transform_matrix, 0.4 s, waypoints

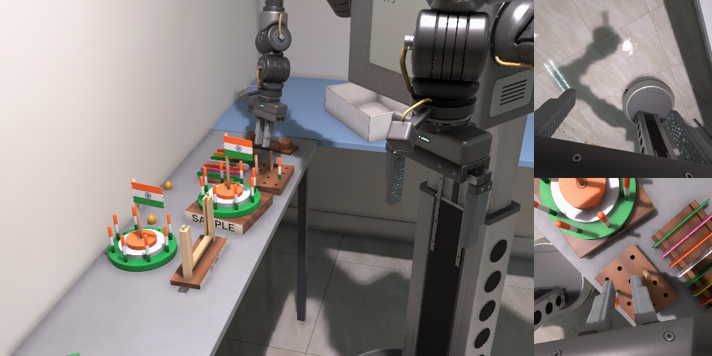R 124 -534 151, 22 3 -97, 16 -99 0, 20. L 495 394 505, 0 0 -100, 0 -100 0, 110. Base. Camera 1019 827 908, -49 -73 -47, -83 56 -2
right matrix: 0.961 0.162 0.223 0.124 0.159 -0.987 0.033 -0.534 0.226 0.004 -0.974 0.151; gripper: 0.020
left matrix: 1.000 0.000 0.000 0.495 0.000 -1.000 0.000 0.394 0.000 0.000 -1.000 0.505; gripper: 0.110
base: 0.000 0.000 0.000

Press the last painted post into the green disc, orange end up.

right matrix: 0.961 0.179 0.211 0.078 0.176 -0.984 0.036 -0.517 0.214 0.002 -0.977 0.119
